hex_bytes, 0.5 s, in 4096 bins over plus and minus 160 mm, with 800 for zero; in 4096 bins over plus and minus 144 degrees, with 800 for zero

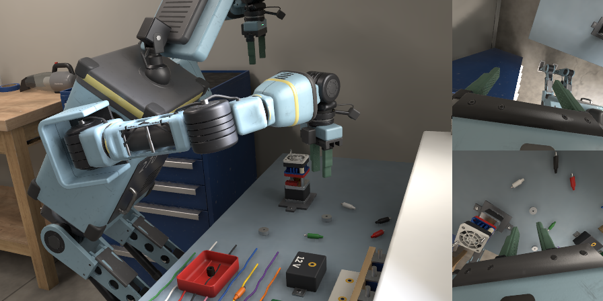R 196 464 1136, -1 100 0, 41 1 -91, 36. L 83 257 1657, 0 100 0, -33 0 -94, 110. Base. Camera 599, -3 33 94, 100 9 0

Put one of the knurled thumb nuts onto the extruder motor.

7F18EDC4C8007FF68DAB7800800800800800800000800800800
